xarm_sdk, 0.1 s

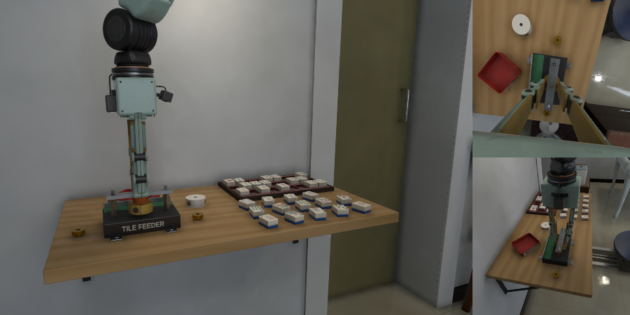R 705 611 103, 0 0 -100, -100 0 0, 38. Camera -105 684 312, 92 -36 -18, -36 -93 0
arm.set_servo_cartesian([705.4, 611.4, 103.4, 179.8, -0.1, -89.7])
arm.set_gripper_position(185)

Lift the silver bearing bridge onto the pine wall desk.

arm.set_servo_cartesian([705.3, 611.4, 103.3, 179.8, -0.1, -89.7])
arm.set_gripper_position(79)
